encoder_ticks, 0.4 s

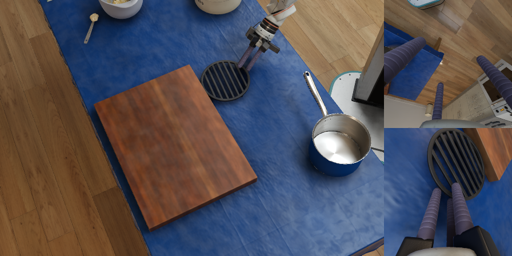R joints 152 27 -59 141 155 -59 -60, 345 -600 21, 62 -36 -70, 60 -35 72, 28. L joints 143 38 63 93 89 119 -172, 548 172 362, 1 0 -100, 0 100 0, 116. Torso joints 691. Camera 1387 -353 1431, -45 -21 -87, -33 94 -5
3783,2356,1379,3650,3807,1380,1360,28,3671,2475,2770,3110,3062,3407,90,116,691

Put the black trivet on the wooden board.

3822,2365,1351,3674,3854,1268,1348,27,3669,2475,2769,3110,3062,3405,90,116,692
